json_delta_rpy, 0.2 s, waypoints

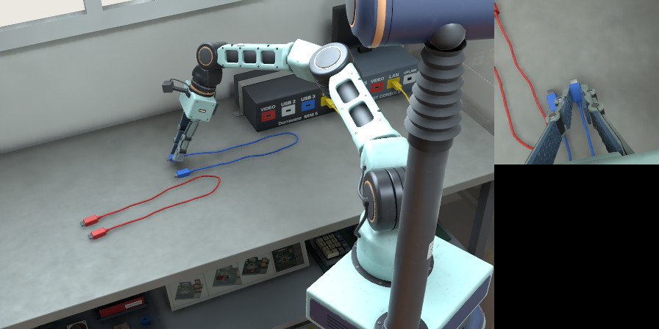R 724 -75 41, 19 37 -91, 88 -48 -1, 17. Base. Camera -429 816 1112, 56 -55 -61, -72 -69 -4

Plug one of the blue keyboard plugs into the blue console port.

{"arm": {"position": {"x": -24.6, "y": -45.0, "z": 53.1}, "rotation": {"roll": -0.1, "pitch": -0.1, "yaw": -11.3}, "grip": 0.00}}
